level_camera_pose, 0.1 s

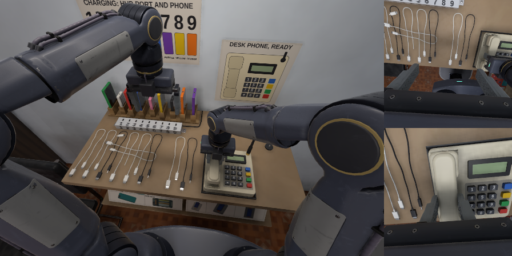R 86 567 337, 0 100 1, 99 0 -13, 35. L -103 345 382, 0 100 0, 99 0 -12, 110. Base. Camera 1512, 0 75 66, 100 0 0
R521642334500600501599500487035 L474586346500600500599500488110 B500500500

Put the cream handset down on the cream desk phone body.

R521642334500600501599500488025 L474586345500600500599500488110
